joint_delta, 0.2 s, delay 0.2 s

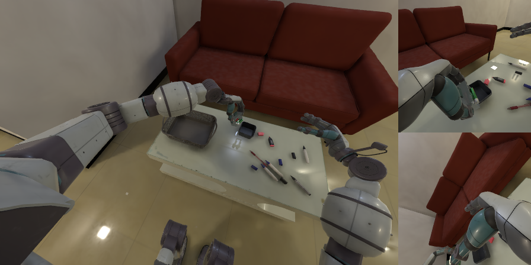R joints 38 20 14 103 75 -53 47, 757 -304 278, 35 93 -9, 89 -36 -27, 119, tips 21 -14 152, 30 130 154, 6 130 155. L joints 84 35 -64 91 62 -46 31, 791 -7 164, -18 -40 -90, -91 41 0, 60, tips 22 -17 153, 30 -98 155, 6 -98 154. Torso joints 282. Camera 243 24 767, 51 19 -84, 35 -94 0

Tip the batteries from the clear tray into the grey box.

R500500500502499500502500 L466412513476251466752485t502476497i500516498m499508499 T499
